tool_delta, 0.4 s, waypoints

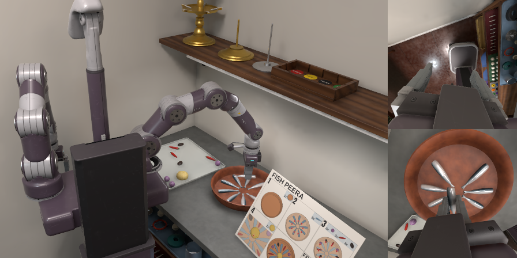R 269 1031 1459, -2 100 0, 1 0 -100, 19. L -551 981 1363, 0 100 0, 98 0 20, 94. Base. Camera 1118, 1 48 88, 100 -3 0

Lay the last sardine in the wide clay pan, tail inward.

R562530519500501519498 L500500500500500500500 B500500500
